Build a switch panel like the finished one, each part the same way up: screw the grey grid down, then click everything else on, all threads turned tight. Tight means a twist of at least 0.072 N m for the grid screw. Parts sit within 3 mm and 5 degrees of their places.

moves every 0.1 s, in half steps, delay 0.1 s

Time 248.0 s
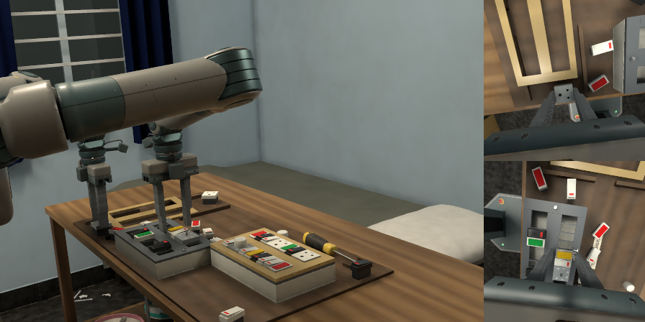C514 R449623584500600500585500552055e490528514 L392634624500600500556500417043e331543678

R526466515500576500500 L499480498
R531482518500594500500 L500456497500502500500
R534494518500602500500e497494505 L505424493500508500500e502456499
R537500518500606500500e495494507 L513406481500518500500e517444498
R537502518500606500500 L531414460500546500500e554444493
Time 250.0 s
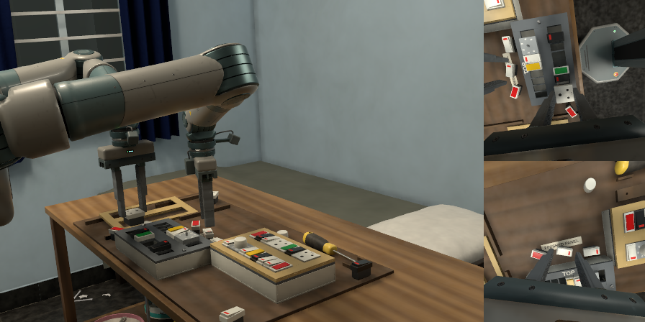C514 R468627595500600500522500402055e488528519 L423616589500600499416500445043e382529661

hold
hold
R500498497
L500498497
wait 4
R499514498 L497516500
R499528498 L498532501503500500500
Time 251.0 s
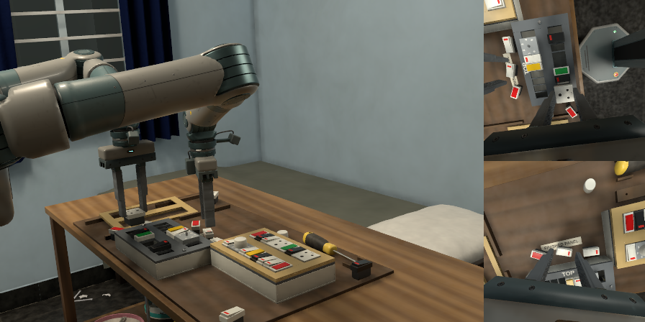C514 R468627595500600500522500402055e488528518 L423617589500600500416500445043e382530661

R499540498 L498546501
R499540498 L500550500
R499530498 L499552498
R497516497500500500480 L499550498
L497546497
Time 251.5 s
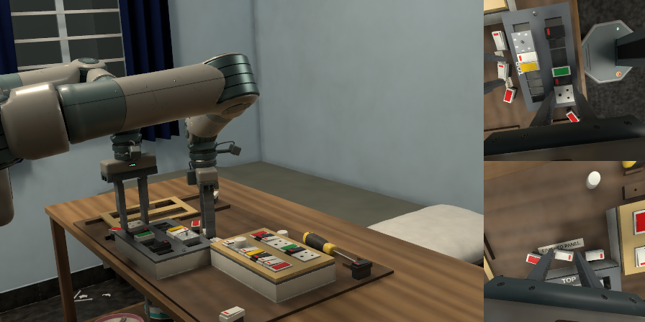C514 R468634595500600500522500402046e488533520 L423627589500600501416500445043e384537660

L499536498
L497532497
hold
hold
hold
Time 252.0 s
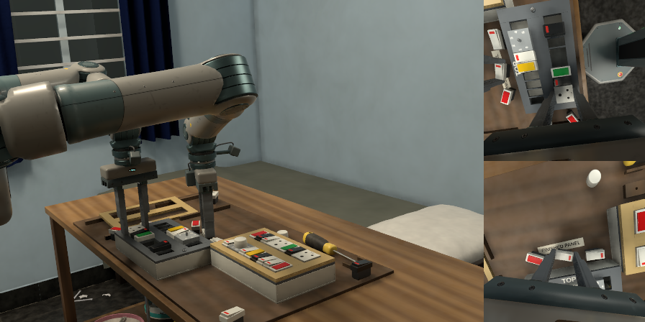C514 R468634595500600500522500402044e488533520 L423628589500600501416501445043e384538661

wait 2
L497518497
L497506497
L497502497
L497500497498500501511
hold
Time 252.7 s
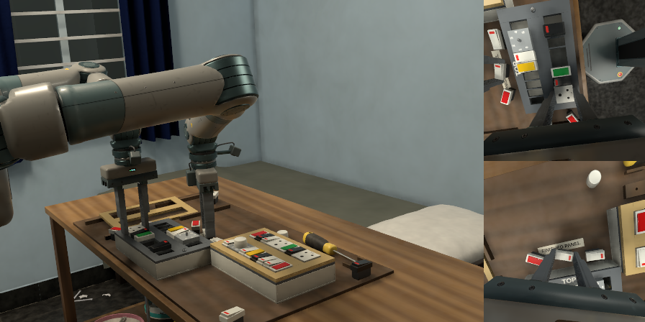C514 R468634595500600500522500402044e488533520 L423628589500600501417500445052e384538661

L499498498
L499494498
L499490498e500486500
L499478498
L497462500502504499500
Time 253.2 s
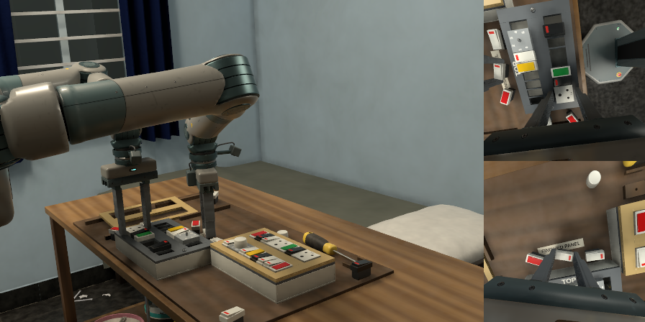C514 R468634595500600500522500402044e488533519 L423627589500600500417500445054e384537661

L485454513500526500500
R499496498 L471454530500554500500
R499484498 L455472546500582500500
R499464498 L446492557500600500500e423490540
R496428495500494500500 L440512562500608500500e416502540
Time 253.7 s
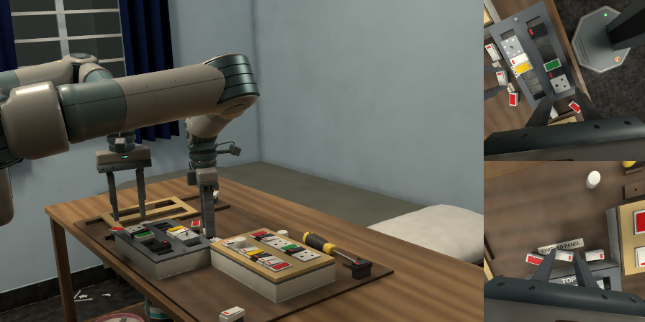C514 R468633595500600500522500402044e488531519 L417620596500600500402500481054e375531666

R490400488500482500500 L440526562500610500500e415510539
R472398471500452500500 L445534555500600500500e422518532
R457416453498420501500 L454536545500584500500e437518525
R444448440498398501500 L469526529501556502500
R441472435498388501500 L486514515
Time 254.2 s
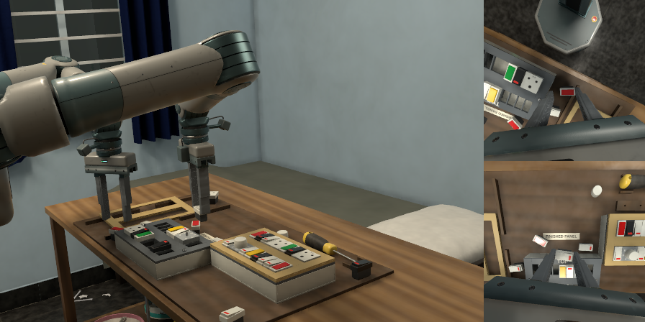C514 R463615589500600500556500417044e489521513 L407626607500600500410501544054e359534672

R439490432498384501500
R439496432500384500500
R439498432500384500500e509500474
R439498432500384500500e509498474
R439500432498382501500e506500482
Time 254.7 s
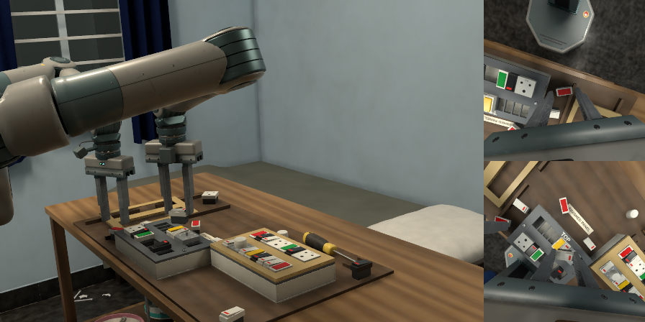C514 R450614576501600500599500484044e492520507 L407627608500600500413500548054e359534672

R440502433498384501500
R445508439498396501500
R453514448498412501500
R468512466500442500500
hold
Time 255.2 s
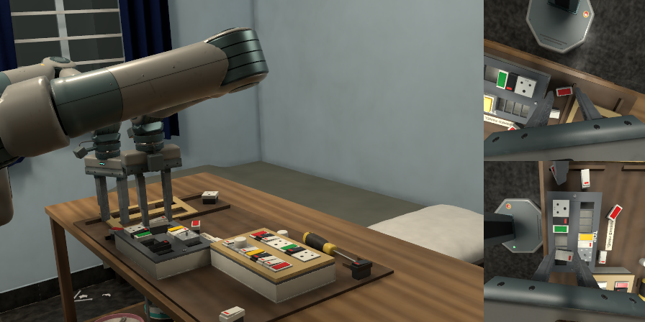C514 R440616565500600500586500551044e493521504 L407627608500600500412500548054e359534672

hold
hold
hold
R499516496 L499512498
R499532496500498500500 L499526498
R499546496e502532509 L499538498
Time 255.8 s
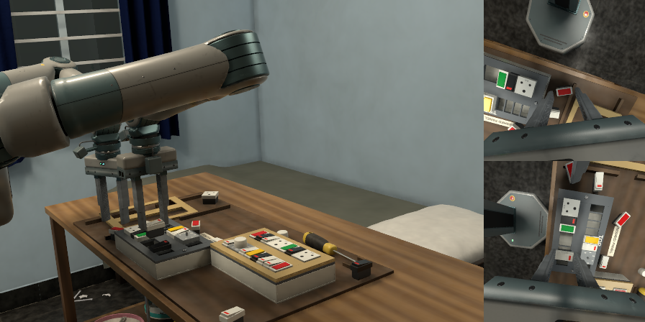C514 R439618564500600500584500555044e493523505 L407628608500600500412500548054e359535672

R500550497e502534509 L500540500
R499552498e504536507 L500530500
R499550498e502540509 L499516498499500498480
R497546497e504538505
R497544497e502534506
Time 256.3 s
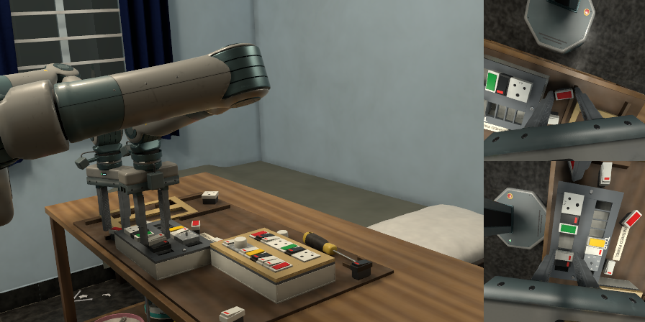C514 R440627564500600500583500556044e493529506 L407634608500600500413500548044e360539673

R497540497
R500534497
hold
hold
hold
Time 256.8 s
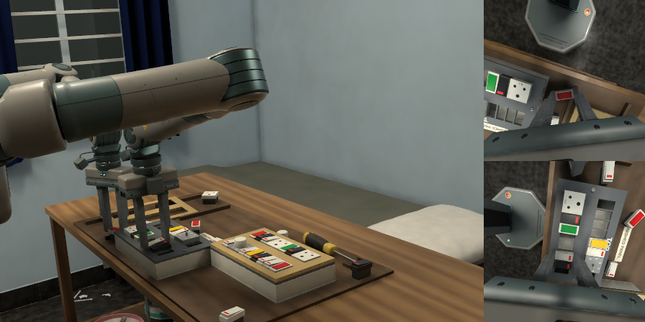C514 R439628564501600500583499556044e493530507 L406634608500600500413500548043e360539673

hold
R500516497
R500504497
R499502498
R499500498500500503511
R499498498
hold
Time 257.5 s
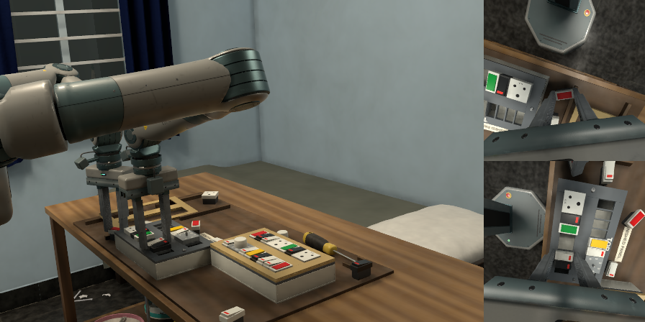C514 R439629564500600500583500556055e493530506 L406634608500600500412500548043e359539673

hold
R497492497
R499478498
R505460496500504500500 L500498500
R531448490500526500500 L500486500
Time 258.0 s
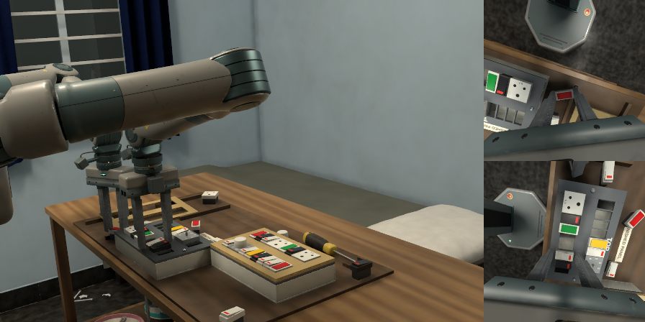C514 R439626564500600500583500556055e493528505 L407634608500600500413500548043e359539673

R562446481500550500500e512462434 L499466498
R596460470500576500500e520474406 L502434496
R619476464500594500500e521488395 L505410488503494500500
R631490459500604500500e519502394 L527404461501480502500
R636498459500608500500e515504400 L548416430501462502500
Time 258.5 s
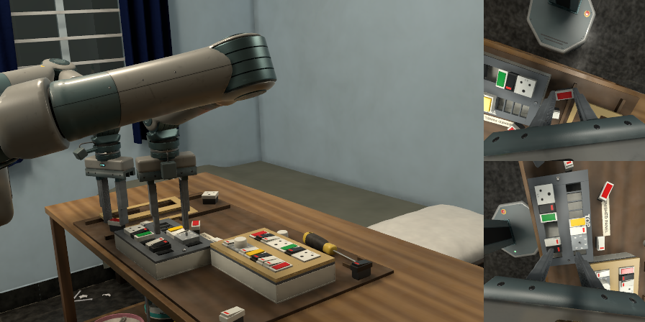C514 R455618560499600500599501515055e497523488 L407624607501600500412501547043e360531672

R638500458499608498500 L568442404500446500500
R638500458499608498500 L578466388500436500500e637476427
R638498458500608497500 L584484380500432500500e641488418
R636498459500608497500 L586492376499432498500e637496408
R635498458500608497500 L586496376499430498500e629502402
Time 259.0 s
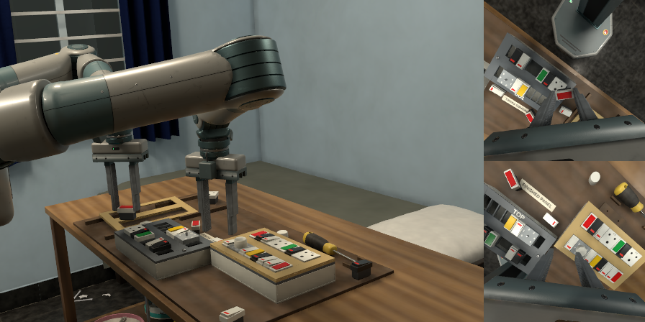C514 R484618552499600500581501442055e498524470 L422614587500600501400499509043e387525657

R636498459499608498500 L586498376499430498500e620506397
R635498461499608498500 L587500378499430498500e610508395
R635498461499610498500 L584504380499432498500e599510394
R635498461500610497500 L575508394499438498500
R635498461500608497500 L559514412500450497500
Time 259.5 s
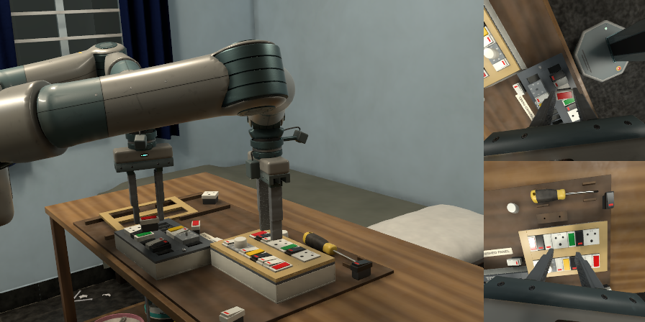C514 R512618543499600500517500402055e498526463 L440615562499600501408499461043e410526635

R635496461500608497500 L537512445500466497500
R635498463499608498500
R635506463499608498500e505518533
R630518464499604498500
R607538468500586497500
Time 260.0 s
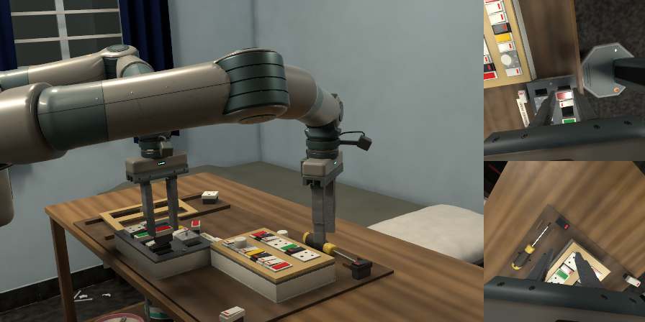C514 R540619535499600500444499417055e499529465 L447616553500600501417500444043e415527628

R578552478500564497500
R544544486500538497500
R519526494 L497498500
hold
hold
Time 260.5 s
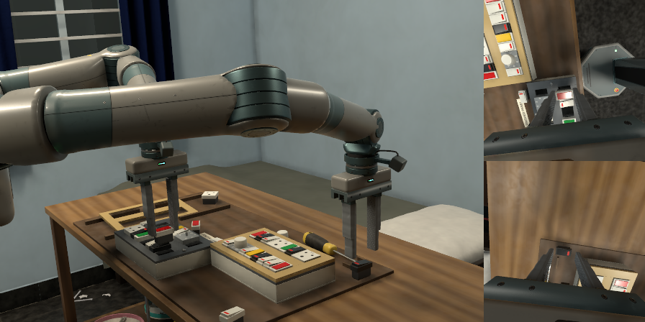C514 R553627531499600500418499443055e499535470 L447617553500600501417500444043e415527628

hold
hold
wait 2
R494496502 L497498503
hold
hold
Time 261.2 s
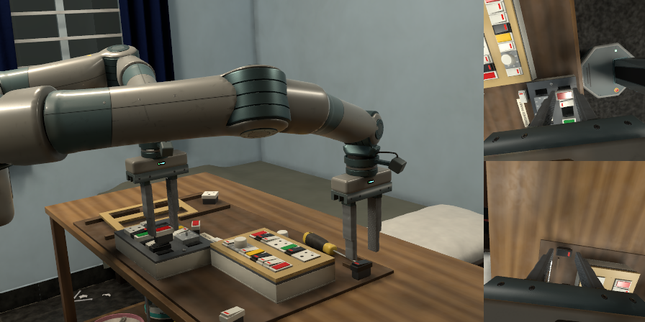C514 R553627532500600500418500443055e499535470 L447617553500600501417500444043e415527629

L496498501
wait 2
R497496500
R497504500 L498508501
R497518500 L497522503500502500500
R497532500 L496538501
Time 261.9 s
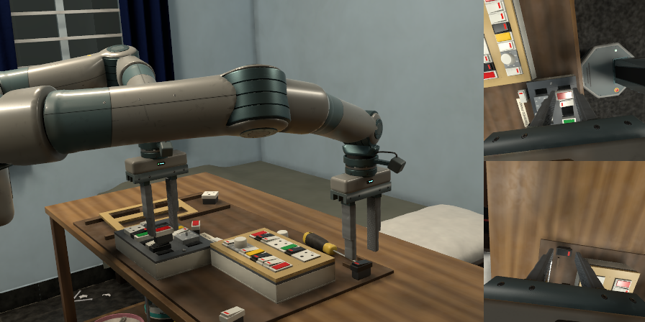C514 R553628532500600500418500443055e499535470 L446618554500600501417500445043e415528629

R498540501 L496548501
R497534503 L497552500
R496522501 L497552500
R497506500499500498480 L497546500
R497500500 L497544500
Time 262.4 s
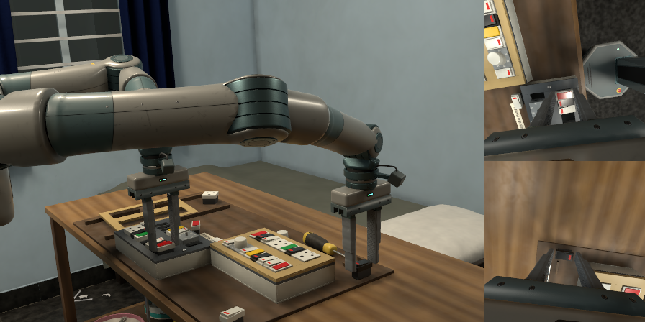C514 R553634532500600500418500443046e500539471 L446627554500600501416500445043e416535628

L497538500
R498500501500500500500 L497532500
hold
hold
hold
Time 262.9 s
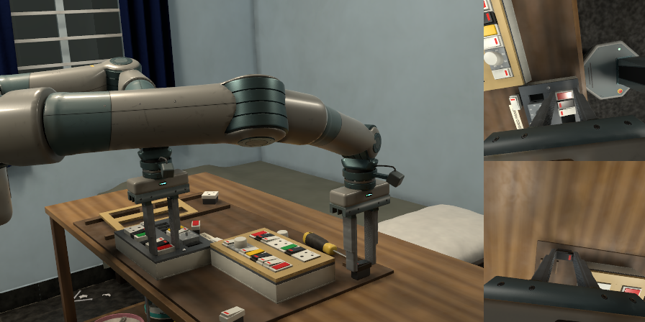C514 R553634532500600500418500443044e500539472 L446628554500600501416501445043e416536628

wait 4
R502500499
hold
R503500500
hold
hold
hold
L496518501
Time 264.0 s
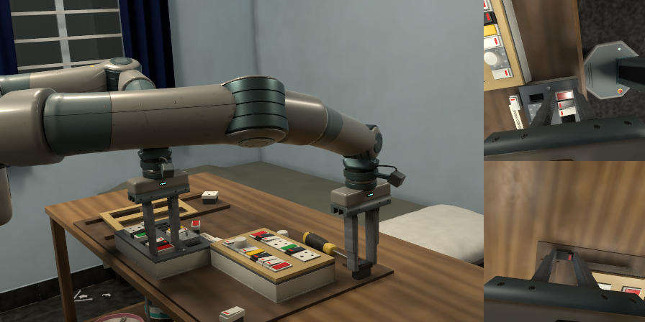C514 R553634532500600500418500443044e500539472 L446628554500600501416501445043e416536628

L497506500
L497502500
L497500500498500501511
hold
L497498500
hold
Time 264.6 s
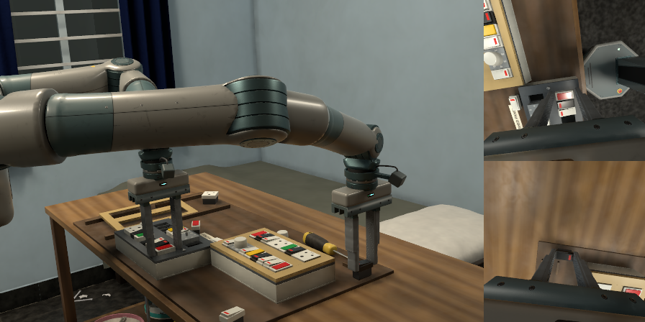C514 R554634532500600500418500443044e500539471 L446628554500600500416500445054e416536628

R496498498 L496492501
R496484498 L496478501
R494464500500498500500 L498462507500496500500
R490428503500494500500 L502452530502474499500
R478400511500484500500 L507452560500446497500e464462547
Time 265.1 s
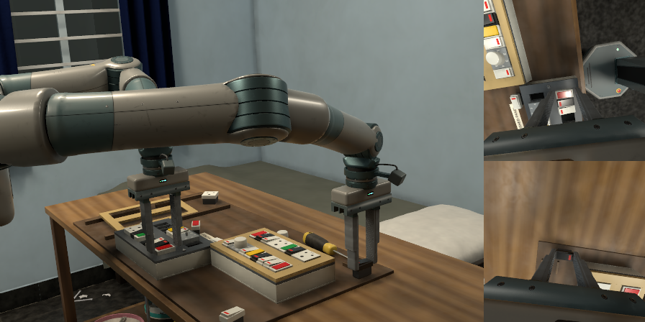C514 R553632532500600500418500443044e500536470 L446624554499600500417500444054e414533630

R447392527500458500500 L509466590499418498500
R414404545500432500500 L511482611500402500500
R385432559500408500500e495454497 L513496623500392500500
R370460567498396501500 L515502624500390500500
R363480568498388501500 L516502626500388500500
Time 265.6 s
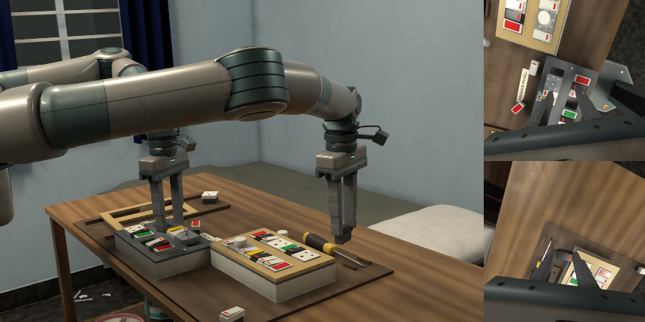C514 R540613539501600500447500415044e498525467 L449619574500600500464500407054e403529644

R360492570500386503500 L515502624500388500500
R358496572500386503500 L513502626500388500500e442500552
R358498572501386502500 L515502624502388499500
R358498572501386502500 L516502626502388499500
R360500570501386502500e496494566 L516504626500388500500
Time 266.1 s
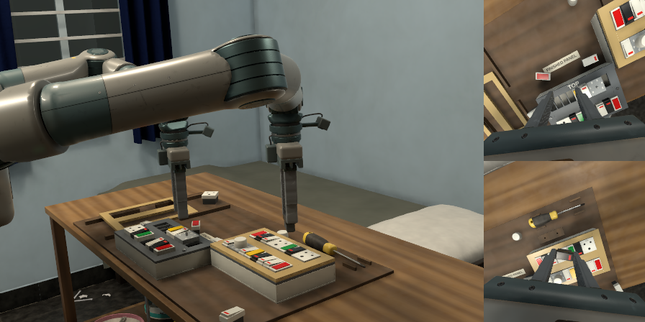C514 R512612554501600500524500403044e498523473 L453620599500600500541500409054e391529655

R361498572498386501500e494494576 L515506627500388500500
R361498572498386501500e492498586 L515510627500388500500
R360498573500386500500e490506590 L515510624503388500500
R360500570501386502500e486504594 L515510624503388500500
R360500570501386502500 L516510623503388500500
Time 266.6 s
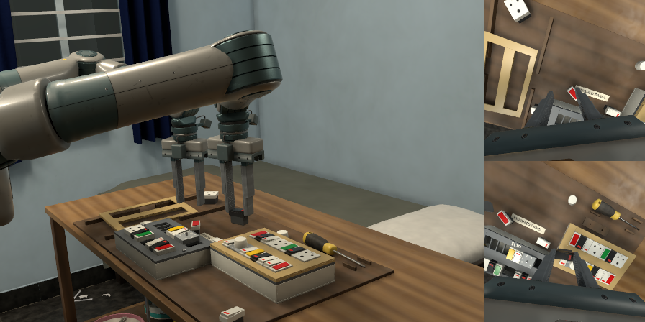C514 R484612569501600499587499451044e496522490 L456622625500600499594500466054e382531661

R361500569500388503500 L515510624502388499500
R360500570500388503500 L515510624502388499500
R363506568500390500500 L515510624500388500500
R378516560501400502500 L516510623500388500500
R401528548501418502500 L518508625502388499500e512514495
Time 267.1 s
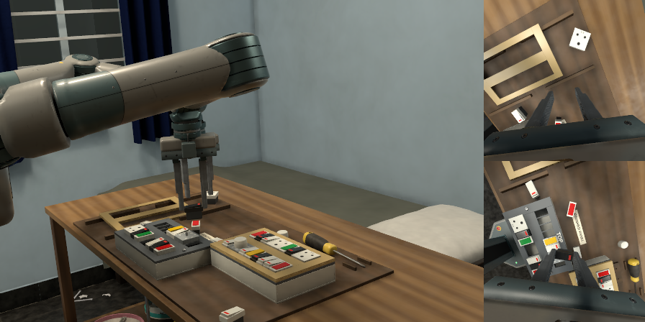C514 R456613583500600499596500528044e490524512 L460624651500600499590501544054e378534664

R438524529501448502500 L516508623502388499500
R469514513 L516508620503390500500
L513508607503402500500
R496500498 L513506589503418500500
L509502556502446499500
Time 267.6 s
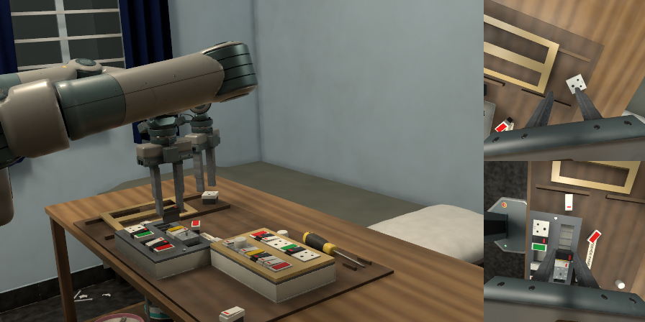C514 R446617589500600500584500555044e488527518 L463627675500600499535501594054e382537662

L504500529
hold
hold
hold
hold
